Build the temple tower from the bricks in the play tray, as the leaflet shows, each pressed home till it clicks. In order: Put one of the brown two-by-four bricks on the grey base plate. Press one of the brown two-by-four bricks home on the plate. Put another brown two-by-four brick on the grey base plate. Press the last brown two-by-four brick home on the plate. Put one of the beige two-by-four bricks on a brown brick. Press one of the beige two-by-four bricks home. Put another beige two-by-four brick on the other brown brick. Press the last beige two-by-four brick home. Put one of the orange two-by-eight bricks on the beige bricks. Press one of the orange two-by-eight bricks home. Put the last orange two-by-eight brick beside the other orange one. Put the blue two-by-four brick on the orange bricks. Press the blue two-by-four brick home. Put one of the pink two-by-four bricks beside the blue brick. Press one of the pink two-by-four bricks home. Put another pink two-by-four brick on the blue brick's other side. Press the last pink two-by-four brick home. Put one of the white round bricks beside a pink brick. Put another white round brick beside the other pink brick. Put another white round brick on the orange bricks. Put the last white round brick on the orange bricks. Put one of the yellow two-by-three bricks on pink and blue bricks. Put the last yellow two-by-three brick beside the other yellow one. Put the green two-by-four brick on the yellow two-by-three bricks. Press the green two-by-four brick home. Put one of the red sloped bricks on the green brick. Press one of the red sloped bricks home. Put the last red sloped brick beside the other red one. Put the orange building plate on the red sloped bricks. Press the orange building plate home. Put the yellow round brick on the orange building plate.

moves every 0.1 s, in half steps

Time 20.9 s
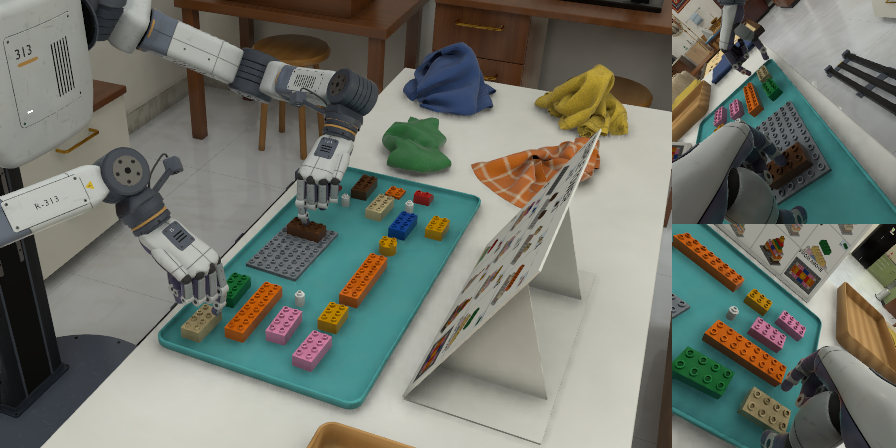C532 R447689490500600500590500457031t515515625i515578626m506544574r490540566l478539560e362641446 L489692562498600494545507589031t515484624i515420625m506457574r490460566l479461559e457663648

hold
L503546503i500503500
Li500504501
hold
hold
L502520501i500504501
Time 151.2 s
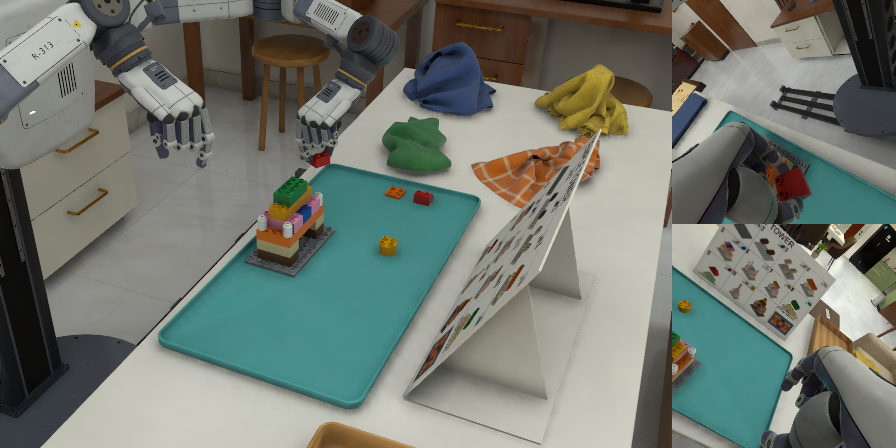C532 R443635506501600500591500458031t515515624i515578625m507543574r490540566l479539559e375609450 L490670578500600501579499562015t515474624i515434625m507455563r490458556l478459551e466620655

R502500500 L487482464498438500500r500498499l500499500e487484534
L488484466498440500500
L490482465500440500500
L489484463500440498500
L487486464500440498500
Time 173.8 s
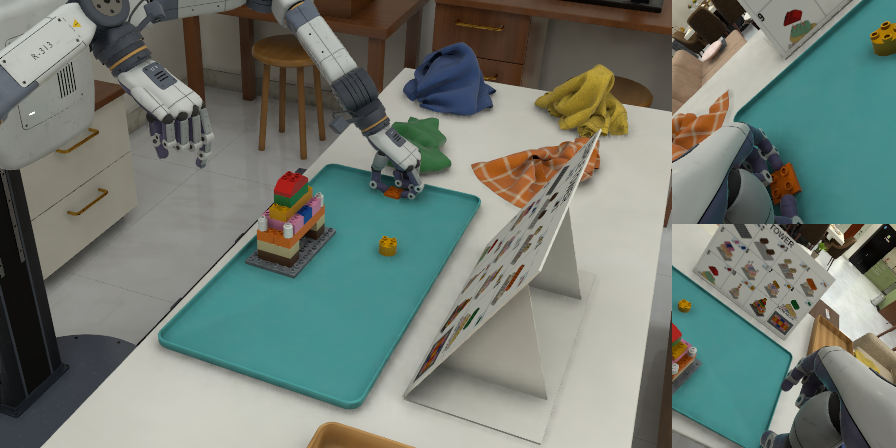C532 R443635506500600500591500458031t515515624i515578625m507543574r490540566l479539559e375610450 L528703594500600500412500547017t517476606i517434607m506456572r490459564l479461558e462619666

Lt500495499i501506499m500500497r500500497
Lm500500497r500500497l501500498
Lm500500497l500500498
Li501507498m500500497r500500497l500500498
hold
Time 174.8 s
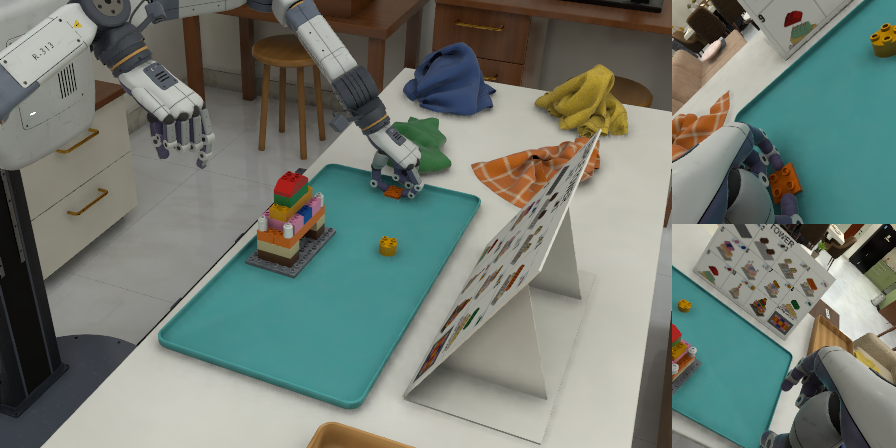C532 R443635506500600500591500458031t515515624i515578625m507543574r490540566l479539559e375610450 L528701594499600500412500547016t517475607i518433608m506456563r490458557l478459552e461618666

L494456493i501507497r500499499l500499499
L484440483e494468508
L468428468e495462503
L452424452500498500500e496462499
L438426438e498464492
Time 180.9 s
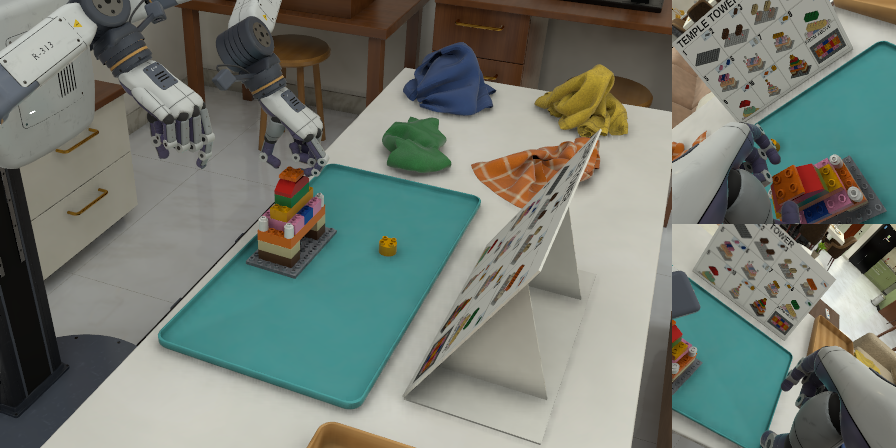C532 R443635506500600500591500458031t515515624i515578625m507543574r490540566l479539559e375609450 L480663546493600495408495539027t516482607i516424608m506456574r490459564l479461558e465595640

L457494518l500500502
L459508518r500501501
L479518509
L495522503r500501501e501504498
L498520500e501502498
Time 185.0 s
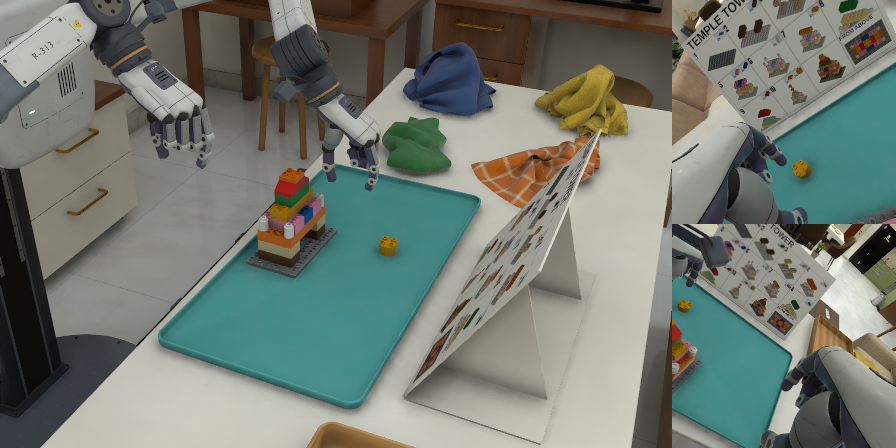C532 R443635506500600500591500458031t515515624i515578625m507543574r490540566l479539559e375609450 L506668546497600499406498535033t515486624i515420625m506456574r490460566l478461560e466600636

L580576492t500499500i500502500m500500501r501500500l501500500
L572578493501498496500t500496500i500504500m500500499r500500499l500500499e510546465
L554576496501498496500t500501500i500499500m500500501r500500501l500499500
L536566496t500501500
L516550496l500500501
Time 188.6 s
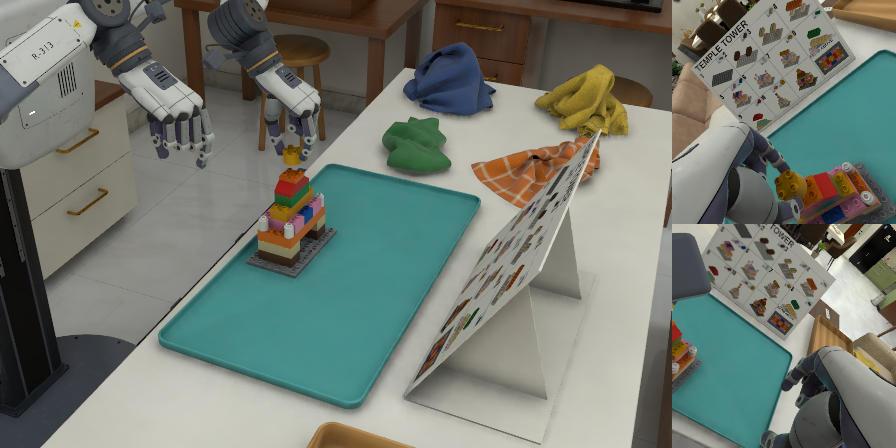C532 R443635506500600500591500458031t515515624i515578625m507543574r490540566l479539559e375609450 L480654546500600500410500543015t515474624i516434625m506455563r490459556l478459551e462589639

hold
hold
L501512498502498501500
L501524498502496501500
L500526498502496500500
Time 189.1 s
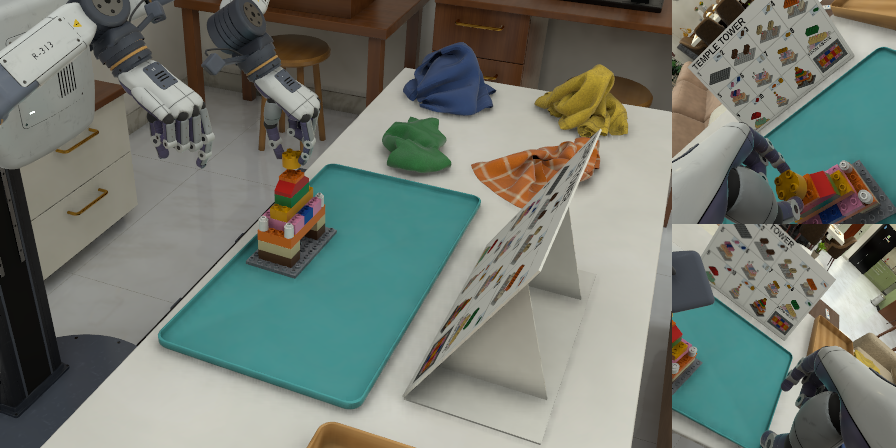C532 R443635506500600500591500458031t515515624i515578625m507543574r490540566l479539559e375609450 L480656546499600500409499542015t515474624i516434625m506455563r490457556l478458550e463590638

L500518500
L502510500
L504504499
L502502501
L499502502
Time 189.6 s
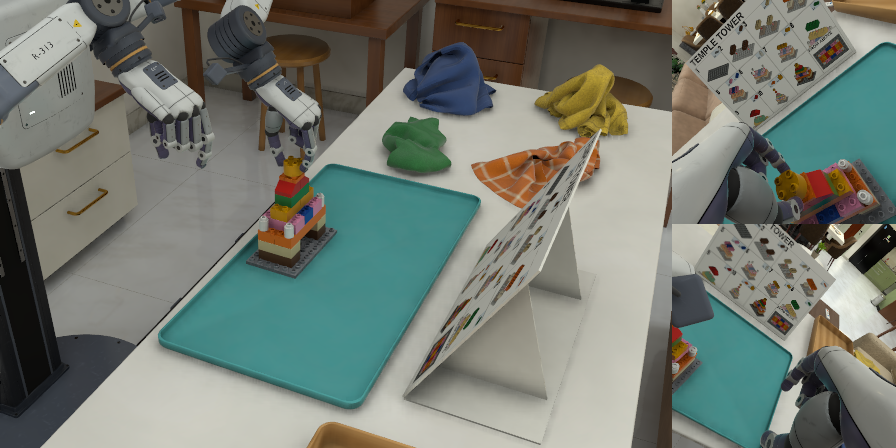C532 R443635506500600500591500458031t515515624i515578625m507543574r490540566l479539559e375609450 L480659546500600501409500541015t515474624i516434625m506455563r490457556l478458550e463591637

L497502503
L494502501
L497502497
L499500494
L503500495
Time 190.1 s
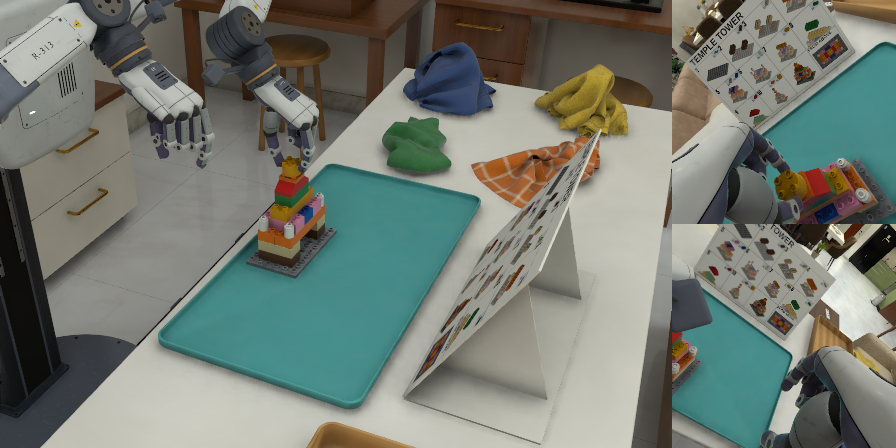C532 R443635506500600500591500458031t515515624i515578625m507543574r490540566l479539559e375609450 L480659545500600501409500541015t515474624i516434625m506455563r490457556l478458550e463591637

L506502499
L502504501
L499506504
L499512502501500504500
L499516502503500505500
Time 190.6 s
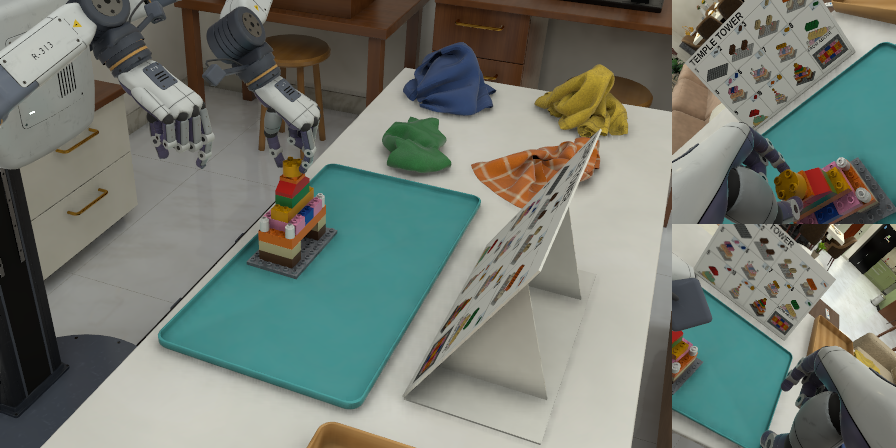C532 R443635506500600500591500458031t515515624i515578625m507543574r490540566l479539559e375609450 L480659545500600500409500541015t515474624i516434625m506455563r490457556l478458550e464592637

L497518503500500500500
L497516503496500493500e500498500
L497514503499500494500
L499516502502500501500
L500516502503500505500
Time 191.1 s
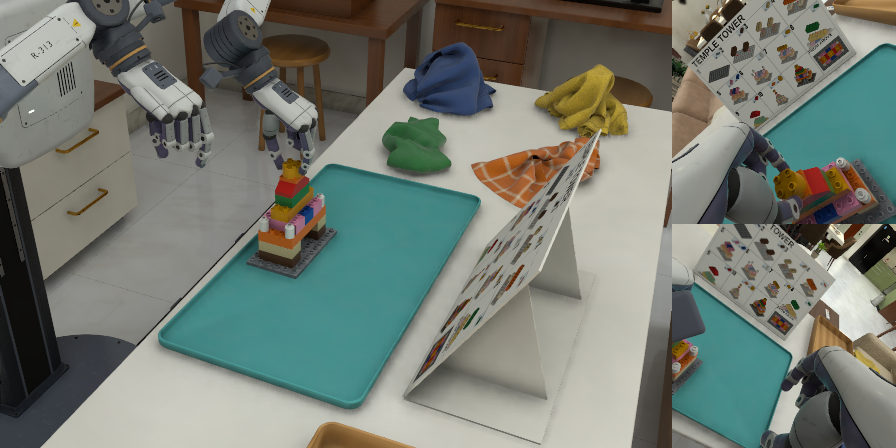C532 R443635506501600500591500458031t515515624i515578625m507543574r490540566l479539559e375609450 L480660545502600500409502541015t515473624i516433625m506455563r490457556l478458550e464591637

hold
L499514502
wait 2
L500506502t502489498i502512497
L502498501t501500500i500501500
L502496501t500502500i500498500
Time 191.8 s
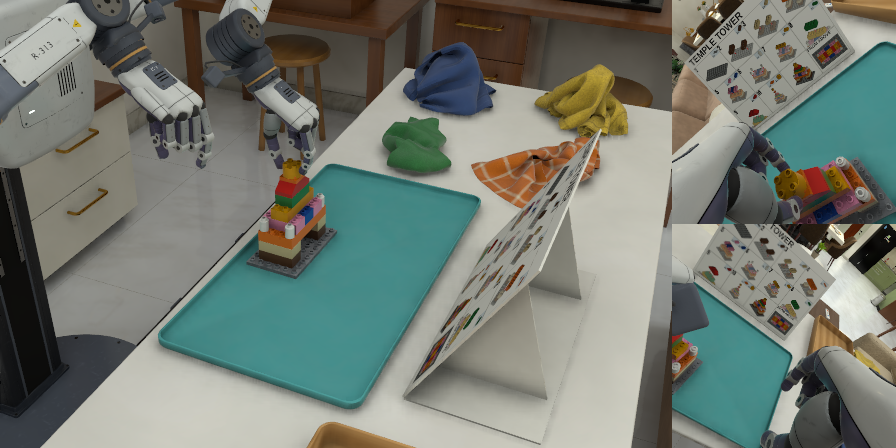C532 R443635506500600500591500458031t515515624i515578625m507543574r490540566l479539559e375609450 L480660545500600500409500542015t515474624i516433625m506455563r490457556l478458550e463591637

L500492500t500504500i500496500
L500480500t500510500i500489500m500501503r500501502l500501501
L500468502t500517500i500483500m500501507r500503503l501502505
L502454516t500513500i500487500m500502507r500502506l500501504
L504444534m500500506r500501504l501502504
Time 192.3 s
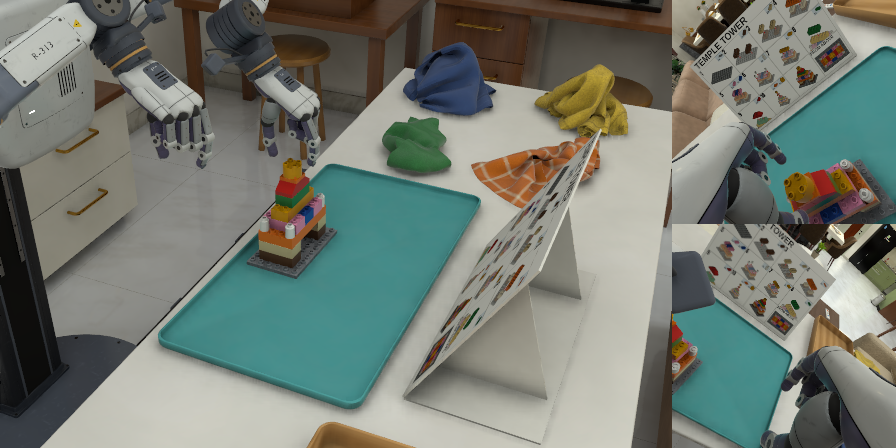C532 R443635506500600500591500458031t515515624i515578625m507543574r490540566l479539559e375609450 L480654546500600501409500542039t515490624i516416626m506457569r490460559l478460554e462589639

L506442562i499499500m500500505l501501504e477478569
L507448583r500500502l501501504
L508458597r500500502
L509470601m500500501r500500502
L509482592r500500502l500500501
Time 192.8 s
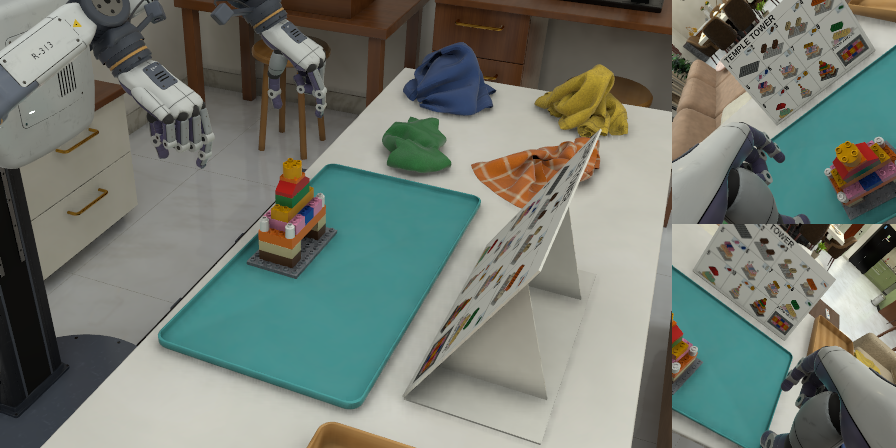C532 R443635506500600500591500458031t515515624i515578625m507543574r490540566l479539559e375609450 L482642565500600500409500542042t515492624i515415626m506457574r490459563l479461559e456588661

L507492574r500500502e470516573
L506502550500500502500r500500502
L502506528
L503506512
L501504504
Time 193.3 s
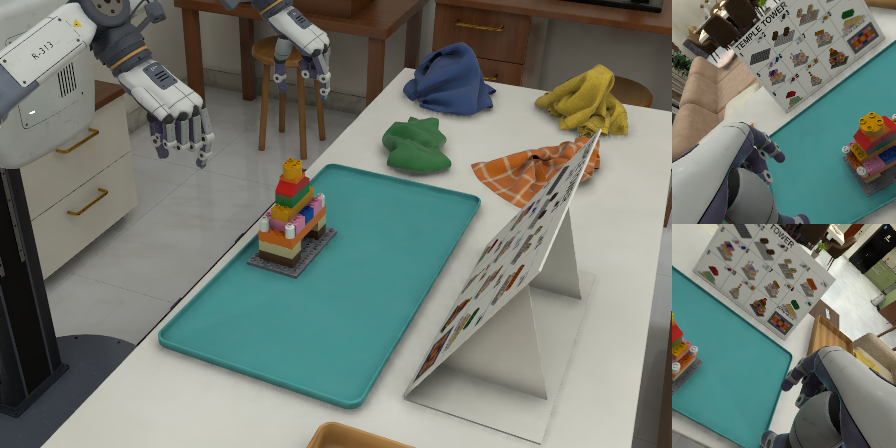C532 R443635506500600500591500458031t515515624i515578625m507543574r490540566l479539559e375609450 L483641579500600500409500542042t515492624i515415626m506457574r490460566l479461559e451592673

hold
hold
hold
hold
hold
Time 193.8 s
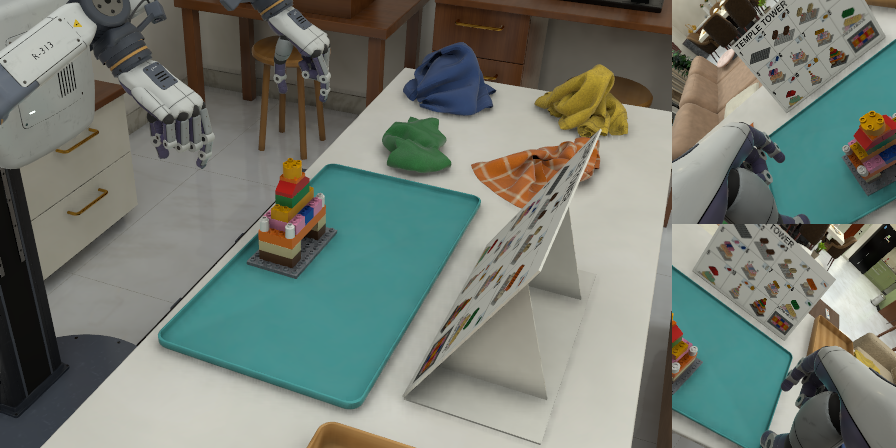C532 R443635506500600500591500458031t515515624i515578625m507543574r490540566l479539559e375609450 L483641579499600500409499542042t515492624i515415626m506457574r490460566l479461559e451592673

hold
hold
hold
hold
hold
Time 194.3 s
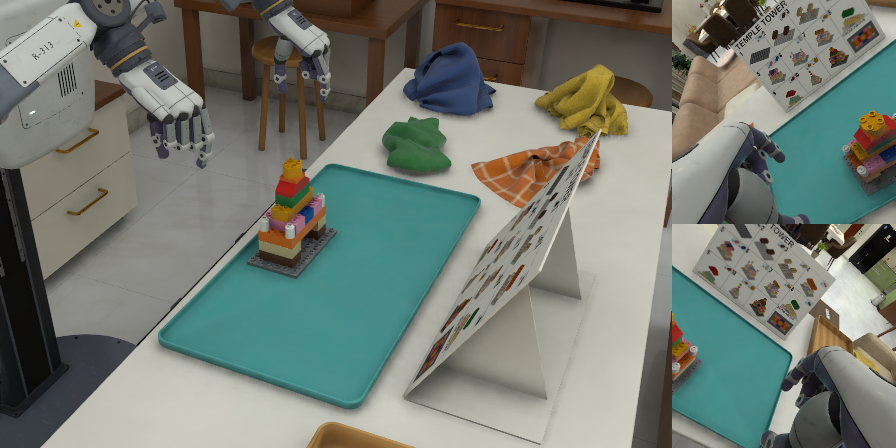C532 R443635506500600500591500458031t515515624i515578625m507543574r490540566l479539559e375609450 L483641579499600500409499542042t515492624i515415626m506457574r490460566l479461559e451592673

done
